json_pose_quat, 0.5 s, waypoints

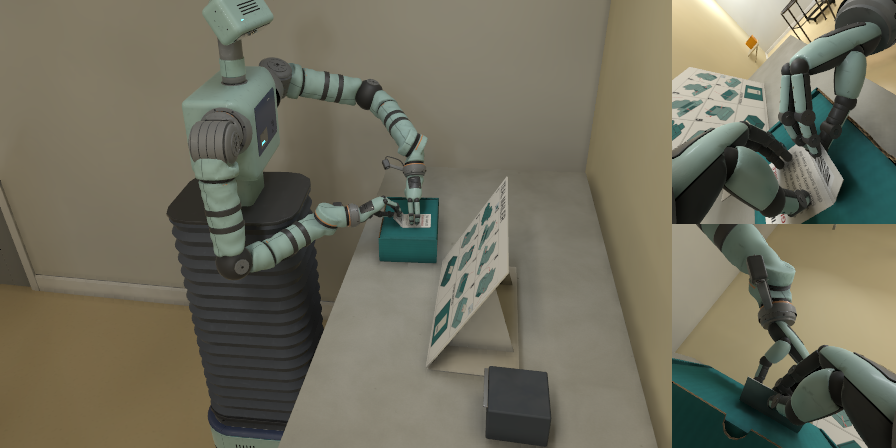R 419 4 98, 70 42 -58, 64 -2 77, 0, tips 14 35 103, 18 42 105, 5 42 105. L 465 6 86, 0 -1 -100, -18 98 -1, 36, tips 13 -15 104, 18 -63 105, 4 -64 105. Base. Camera 554 -1490 922, -18 85 -49, 98 16 -7
{"right": {"position": [0.419, 0.004, 0.098], "rotation": [0.154, 0.569, 0.681, 0.434], "gripper": 0.000, "thumb": [0.014, 0.035, 0.103], "index": [0.018, 0.042, 0.105], "middle": [0.005, 0.042, 0.105]}, "left": {"position": [0.465, 0.006, 0.086], "rotation": [0.001, -0.088, 0.996, -0.006], "gripper": 0.036, "thumb": [0.013, -0.015, 0.104], "index": [0.018, -0.063, 0.105], "middle": [0.004, -0.064, 0.105]}, "base": [0.000, 0.000, 0.000]}

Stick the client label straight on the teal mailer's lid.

{"right": {"thumb": [0.018, 0.058, 0.092], "index": [0.016, 0.025, 0.095], "middle": [0.004, 0.033, 0.100]}, "left": {"position": [0.465, 0.007, 0.079], "index": [0.018, -0.064, 0.105], "middle": [0.004, -0.063, 0.105]}}
